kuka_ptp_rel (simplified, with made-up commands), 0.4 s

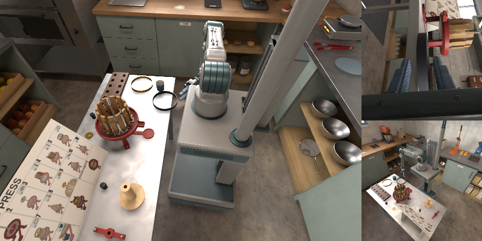R joints 86 87 3 90 36 87 94, 227 -249 12, 54 84 -6, 4 5 100, 34. Torso joints 598. Base. Camera 101 567 840, 9 -60 -80, -99 -17 1

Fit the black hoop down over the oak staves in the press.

PTP_REL {A1 0.41, A2 1.72, A3 0.25, A4 -1.68, A5 -0.35, A6 2.42, A7 0.08}
